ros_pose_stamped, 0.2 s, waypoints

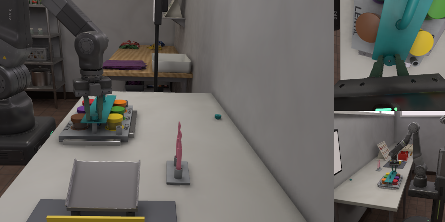R 374 -109 946, 0 0 -100, 92 38 0, 26. Base. Camera 558 -971 1268, 6 94 -33, 100 -5 4
pose: {position: {x: 0.3743, y: -0.1092, z: 0.9457}, orientation: {x: -0.556, y: -0.831, z: 0.001, w: 0.001}}
gripper: {position: 0.0259}
base: {forward: 0.0000, left: 0.0000, turn_left: 0.000}

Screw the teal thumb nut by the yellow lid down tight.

pose: {position: {x: 0.3745, y: -0.1090, z: 0.9451}, orientation: {x: -0.765, y: -0.644, z: 0.001, w: 0.001}}
gripper: {position: 0.0232}
base: {forward: 0.0000, left: 0.0001, turn_left: 0.000}
